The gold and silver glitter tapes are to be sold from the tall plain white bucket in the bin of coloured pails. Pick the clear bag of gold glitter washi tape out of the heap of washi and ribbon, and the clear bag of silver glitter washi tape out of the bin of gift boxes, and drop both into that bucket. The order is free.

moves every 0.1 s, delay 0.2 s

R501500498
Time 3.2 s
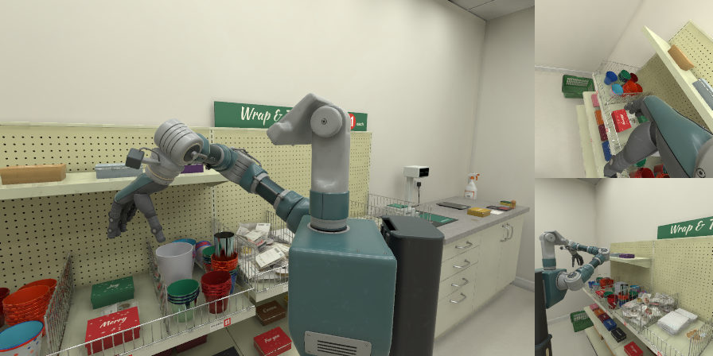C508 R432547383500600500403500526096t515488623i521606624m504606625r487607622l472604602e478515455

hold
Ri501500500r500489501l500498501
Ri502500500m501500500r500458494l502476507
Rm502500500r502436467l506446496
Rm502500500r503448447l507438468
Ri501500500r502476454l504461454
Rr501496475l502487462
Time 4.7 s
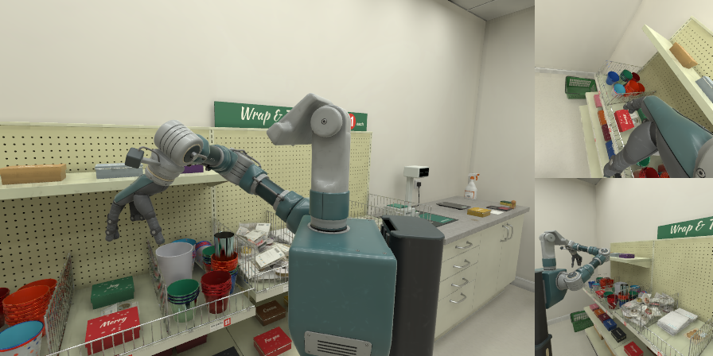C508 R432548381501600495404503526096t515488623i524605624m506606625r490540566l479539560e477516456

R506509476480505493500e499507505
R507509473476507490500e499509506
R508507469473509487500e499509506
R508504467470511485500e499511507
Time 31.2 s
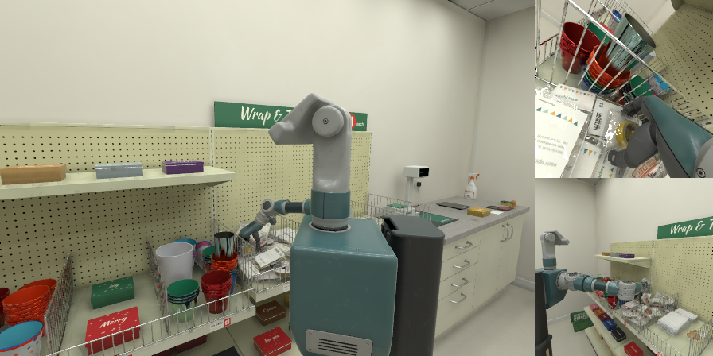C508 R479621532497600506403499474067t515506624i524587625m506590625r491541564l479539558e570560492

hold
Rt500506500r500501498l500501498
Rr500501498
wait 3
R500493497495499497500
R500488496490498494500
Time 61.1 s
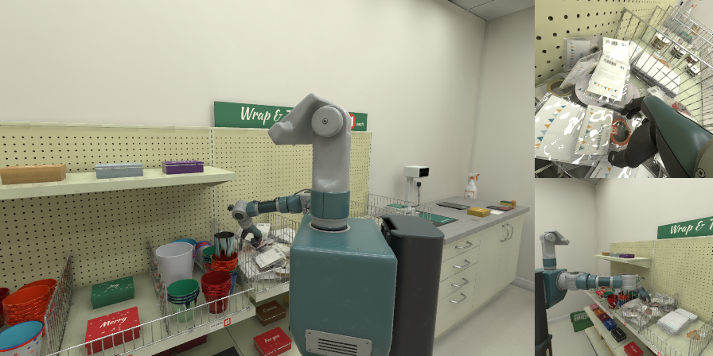C508 R477623547476597504573515566069t515505624i524589625m506589625r490540566l479539560e547556498

Rt500505500i500495500m500495500
Ri500495500
Rt500505500i500495500m500495500
Rt500505500m500496500
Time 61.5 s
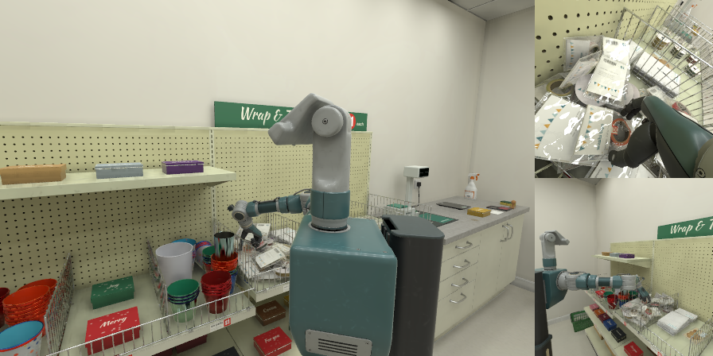C508 R477623547476597504573515566064t515506624i524586625m506586625r490540566l479539560e547556498

hold
Rt500503500i500498500m500499500r500500499
Rt500506500i499497500m500498500r500500497l500501498
Rl501500497
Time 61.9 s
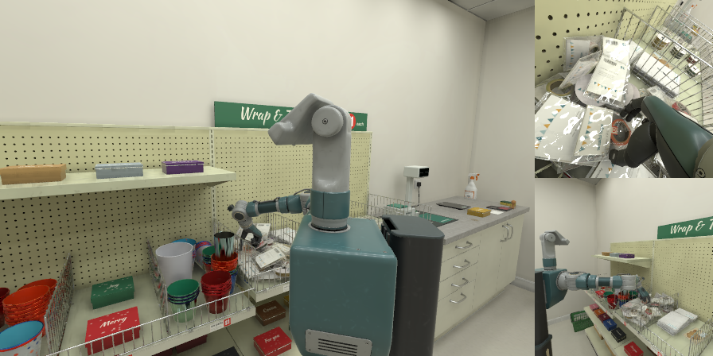C508 R477623547476597504573515566060t515508624i524584625m506582625r490540566l479539560e547556498

R501494498r500500497
R501489498500500501500t501506500i500496500m500498500r500500497l501500497
R501487500497502505500i500496500
R501488501493503509500t501504500i500496500m500497500r500501498
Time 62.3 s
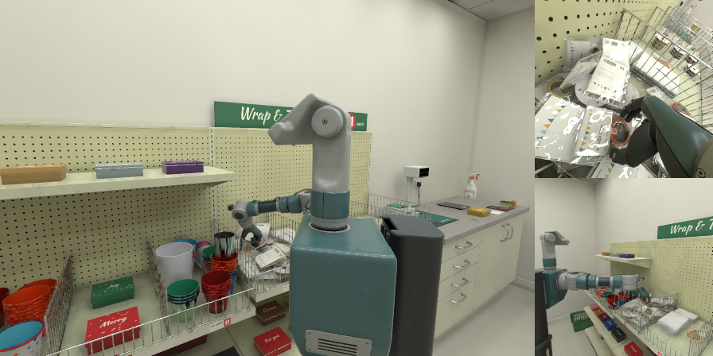C508 R477622547476597504573515566056t515511624i523583625m506581625r490540563l479539557e547556498

R501488503490504512500t500498500i500501500m500501500r500501504l500500504
R502488503489505513500m500502500r500501504
R501491502491504511500
R501495500t500499500r500500502
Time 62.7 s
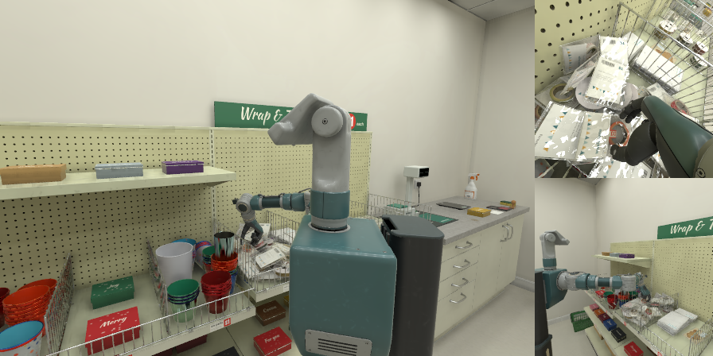C508 R477617548464593496573531560051t515514624i523580625m506580625r490540563l479539557e551555497

hold
R500498498500500500500
hold
hold
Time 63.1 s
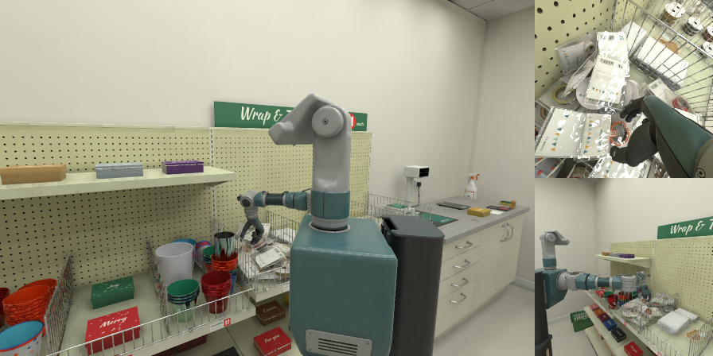C508 R477615549457590491572540556054t515512624i523581625m506581625r490541566l479539560e553555497

hold
hold
R501498498504493498500
R500497498507486496500
R500496497508483495500
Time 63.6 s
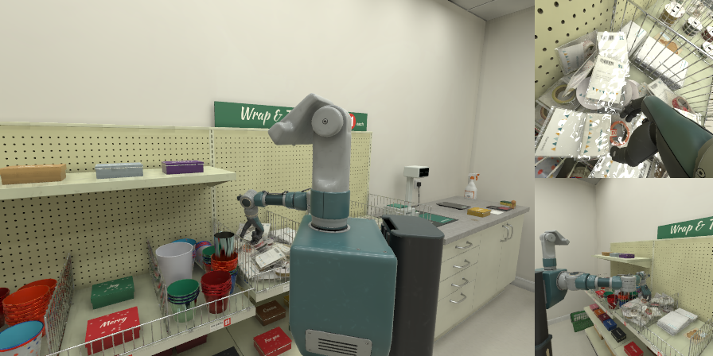C508 R477615549458590491572540557054t515512624i523581625m506581625r490541566l479539560e553555497

R500496497508483494500
R501497497509483494500
R501497498509483494500t500499500m500501500
R500497498509483495500
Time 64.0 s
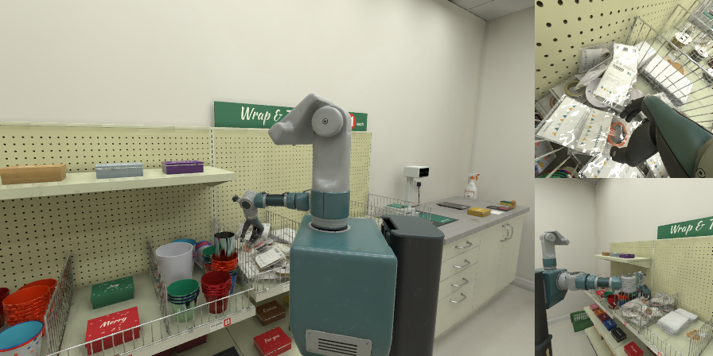C508 R477614548467594492559527576054t515512624i523581625m506581625r490541566l479539560e555556497

R499496497508483495500
R500496497508483495500
R500496497508483495500i500501500
R501497497509483494500
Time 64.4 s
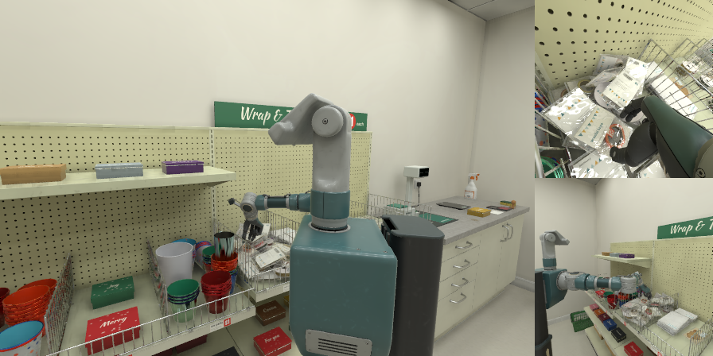C508 R477613548476597497540513591055t515512624i523581625m506582625r490541566l479539560e557556496

R500497497509482494500
R500497497509482495500
R500496497508483495500
R501496497508483495500
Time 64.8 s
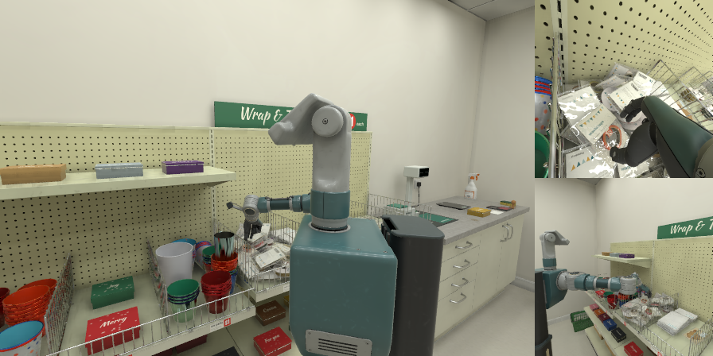C508 R477612547484599503516499599055t515512624i524582625m506582625r490541566l479539560e561556495

R500497497508483495500
R500498496508483495500
R500498496507482496500
R500498497506481496500e513503494
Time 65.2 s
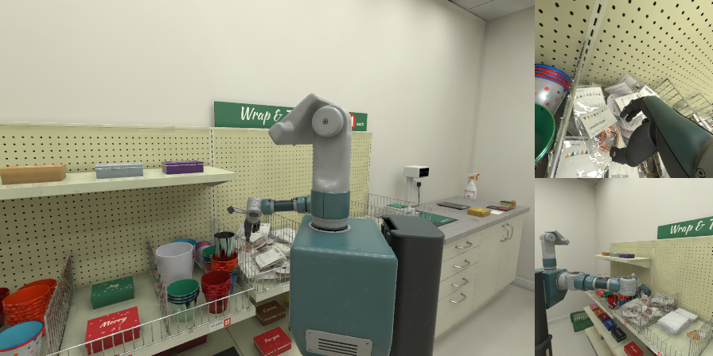C508 R477611547490599511491488599055t515512624i524582625m506582625r490541566l479539560e565556494

R501498498504481497500t500499500m500501500
R500498497503481498500
R501499497503481498500
R500499497503480497500
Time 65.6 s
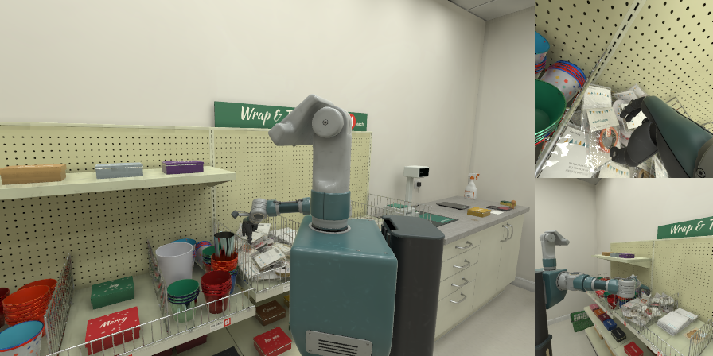C508 R477611546491598516465482592056t515511624i524582625m506583625r490541566l479539560e570557493

R500498498503481497500
R500498498503481498500
R500499497503480498500i500501500
R501499497503480497500e505502496
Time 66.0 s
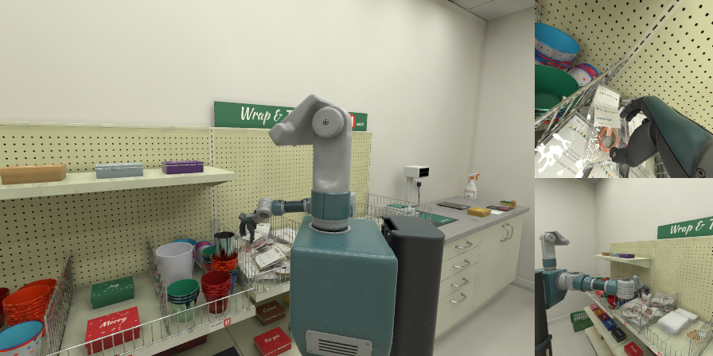C508 R476610546491598518441480578057t515511624i524582625m506583625r490541566l479539560e574557491

R500499497503480497500
R500499497503480497500
R500500497504481497500
R500499497504481498500
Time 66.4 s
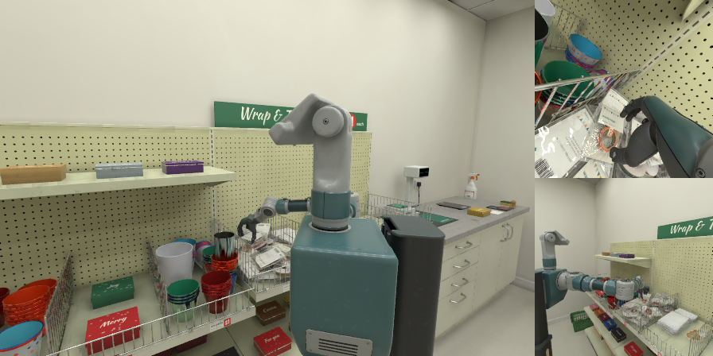C508 R476610545490598519421480557057t515511624i524583625m506583625r490541566l479539560e577557490

R500499497503480497500
R500499497503480497500
R498499497503480497500
R499500496503480496500
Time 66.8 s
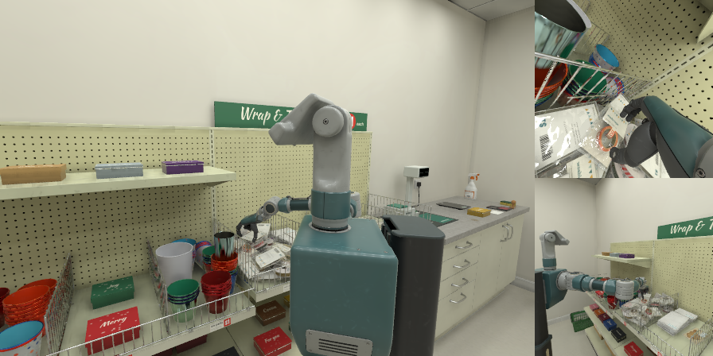C508 R476610545489597521407482533057t515511624i524583625m506583625r490541566l479539560e578556489

R499501496504480495500t500499500m500501500
R498501496504480495500
R498500496504481495500
R499500497504481495500
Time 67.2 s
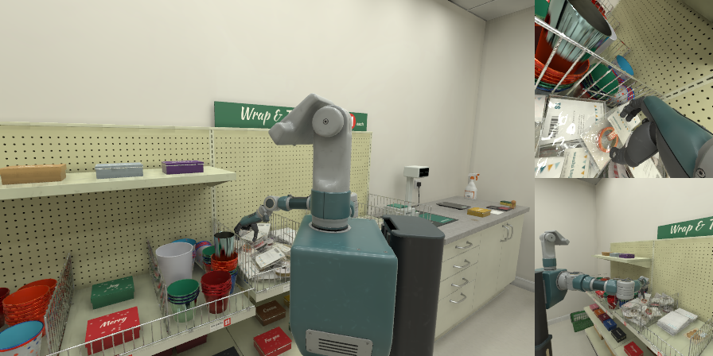C508 R476611544489597522401487506058t515510624i524583625m507583625r490541566l479539560e575557490

R499501497504481495500i500501500
R499501497504481495500
R499501497504481494500
R499501497504481494500
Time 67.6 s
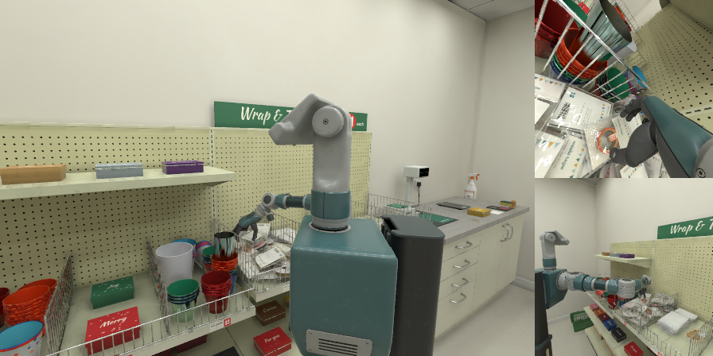C508 R475612544490597524402495479058t515510624i524583625m507584625r490541566l479539560e571557492

R499501497504481495500
R499501497504481495500
R499501497503481495500
R500501497503481495500
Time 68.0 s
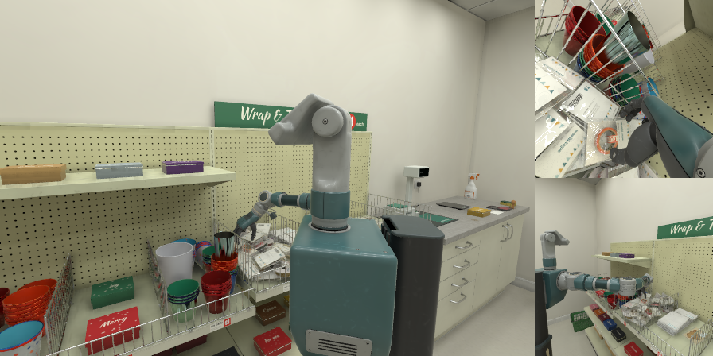C508 R475613543490596527412504454059t515510624i524584625m507584625r490541566l479539560e565557494

R500501497504481495500t500499500m500501500
R500502497504482495500
R500504498503485495500
R500508498502491497500
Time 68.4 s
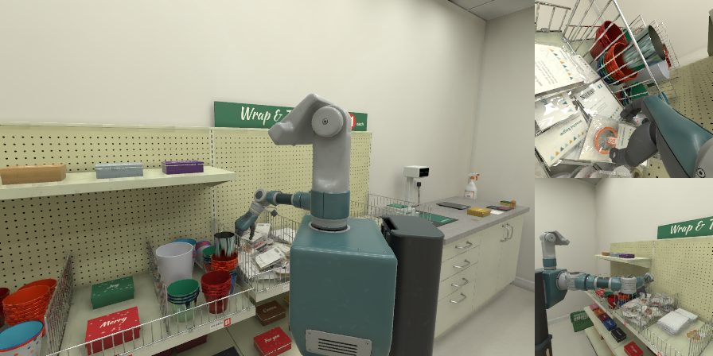C508 R474613543490595529428513432059t515510624i524584625m507584625r490541566l479539560e558556496

R500512498
R502512499
R503509501
R505504503
